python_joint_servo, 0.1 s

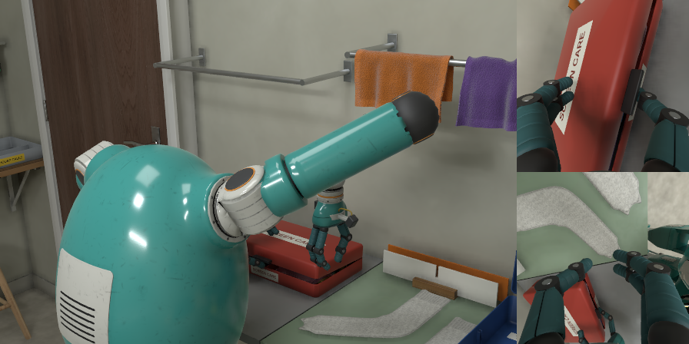R joints 125 73 -118 137 99 -59 -93, 316 -197 184, 1 0 -100, -99 16 -1, 29, tips 0 -24 145, 12 23 147, -12 23 146. L joints 33 56 -49 133 -164 58 -97, 429 111 86, 67 -40 -62, -73 -21 -65, 85, tips 0 52 146, 12 -51 146, -12 -51 146. Torso joints 478. Base. Camera -799 -1033 846, 69 65 -31, 68 -73 -4
right.servo_j([2.186, 1.272, -2.056, 2.383, 1.734, -1.032, -1.619])
right.gripper.move(0.029)
right.move_thumb(0.000, -0.024, 0.145)
right.move_index(0.012, 0.023, 0.147)
right.move_middle(-0.012, 0.023, 0.146)
left.servo_j([0.569, 0.970, -0.856, 2.324, -2.868, 1.008, -1.686])
left.gripper.move(0.085)
left.move_thumb(0.000, 0.052, 0.146)
left.move_index(0.012, -0.051, 0.146)
left.move_middle(-0.012, -0.051, 0.146)
torso.move(0.478)
base.move(0.000, 0.000, 0.000)

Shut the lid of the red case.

right.servo_j([2.180, 1.268, -2.058, 2.380, 1.733, -1.029, -1.620])
right.gripper.move(0.030)
right.move_thumb(0.000, -0.023, 0.145)
right.move_middle(-0.012, 0.022, 0.146)
left.servo_j([0.538, 0.943, -0.831, 2.313, -2.864, 1.016, -1.726])
left.move_thumb(0.000, 0.051, 0.146)
left.move_index(0.012, -0.050, 0.146)
torso.move(0.479)
